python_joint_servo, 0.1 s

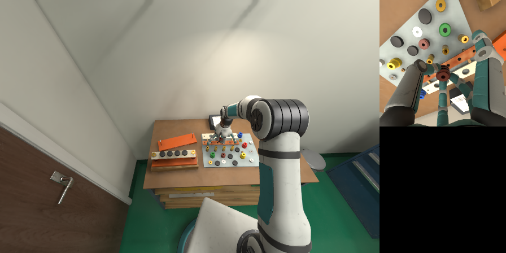R joints -23 43 93 -1 43 -3, 591 230 975, 0 -1 -100, 89 45 0, 25, tips 0 -20 146, 90 -29 145, 12 17 146, -12 17 146, -92 -30 144. Torso joints 796. Base. Camera 14 218 1738, 60 25 -76, 39 -92 0
arm.servo_j([-0.410, 0.752, 1.630, -0.010, 0.757, -0.045])
arm.gripper.move(0.025)
arm.move_thumb(0.000, -0.020, 0.146)
arm.move_index(0.090, -0.029, 0.145)
arm.move_middle(0.012, 0.017, 0.146)
arm.move_ring(-0.012, 0.017, 0.146)
arm.move_little(-0.092, -0.030, 0.144)
torso.move(0.796)
base.move(0.000, 0.000, 0.000)

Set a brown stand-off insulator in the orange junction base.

arm.servo_j([-0.485, 0.805, 1.530, 0.002, 0.805, 0.031])
arm.gripper.move(0.010)
arm.move_thumb(0.000, -0.008, 0.140)
arm.move_index(0.089, -0.029, 0.145)
arm.move_middle(0.006, 0.008, 0.141)
arm.move_ring(-0.005, 0.007, 0.141)
